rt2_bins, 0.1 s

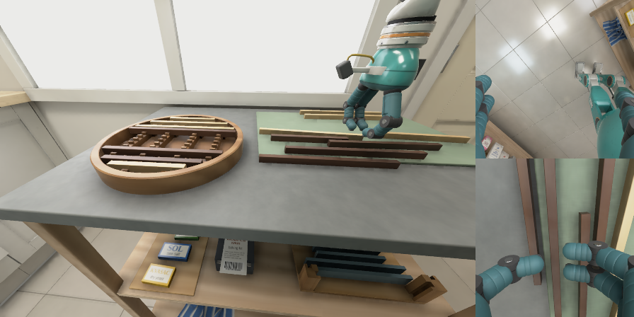R 201 -466 62, 0 0 -100, 63 -77 0, 17, tips 0 -19 129, 12 16 130, -12 15 130. L 321 403 312, 0 -1 -100, 0 -100 1, 126, tips 0 75 145, 12 -74 147, -12 -74 147. Base. Head -46 33. Camera 170 -64 196, 59 -61 -54, -72 -70 0

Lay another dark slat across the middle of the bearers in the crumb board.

0 128 128 124 128 128 128 222 128 128 128 128 129 128 128 129 128 128 128 128 128 128 128 0 128 128 128 128 128 128 128 128 128 128 128 128 128 128
